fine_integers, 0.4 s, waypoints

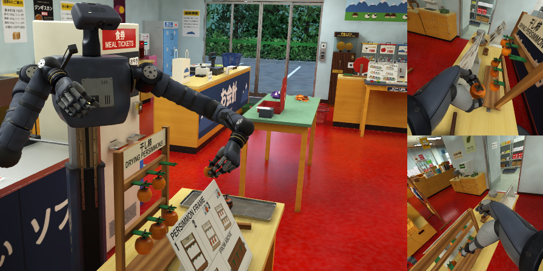R 482 -132 522, 45 65 -62, 86 -51 8, 96, tips 15 -12 123, 21 106 124, 4 106 125, -13 107 122, -28 104 102. L 529 278 268, -27 -64 -72, -94 35 4, 36, tips 15 -22 124, 24 -73 125, 6 -72 125, -10 -42 56, -22 -41 51. Base. Camera 1726 -491 771, -82 50 -25, 51 86 3
48200,-13153,52188,-21842,-12985,-11170,9600,1495,-1205,12306,2111,10565,12424,395,10634,12532,-1254,10669,12162,-2815,10437,10222,52898,27837,26755,14061,-19923,5235,3556,1471,-2173,12422,2389,-7257,12491,586,-7200,12510,-1008,-4205,5617,-2184,-4143,5097,0,0,0

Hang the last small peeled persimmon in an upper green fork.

48189,-13181,52206,-21831,-12979,-11178,9600,1492,-1200,12307,2112,10562,12425,393,10631,12533,-1256,10666,12164,-2816,10434,10224,55442,18079,30312,8721,-22328,3117,2116,1557,-3757,12011,2286,-6387,12319,584,-6516,12253,-1057,-4156,5680,-2146,-4144,5091,0,10,-1
